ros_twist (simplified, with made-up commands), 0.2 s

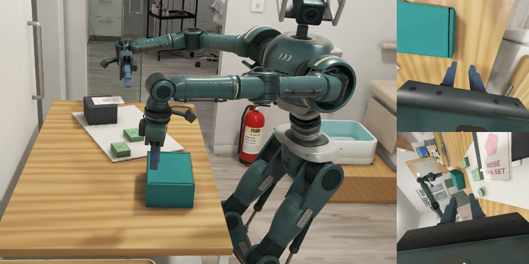R 543 -349 1022, 14 93 -34, -5 -34 -94, 28. L 648 324 1027, 1 -2 -100, 41 91 -1, 28. Base. Camera 1024 1432 1639, -37 -83 -40, -92 38 8

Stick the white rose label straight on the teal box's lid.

right_twist: {linear: {x: 0.000, y: 0.000, z: 0.000}, angular: {x: 0.00, y: 0.00, z: 0.00}}
right_gripper: {position: 0.028}
left_twist: {linear: {x: 0.000, y: 0.000, z: 0.000}, angular: {x: 0.00, y: 0.00, z: 0.00}}
left_gripper: {position: 0.028}
cmd_vel: {linear: {x: -0.015, y: -0.153}, angular: {z: 0.12}}
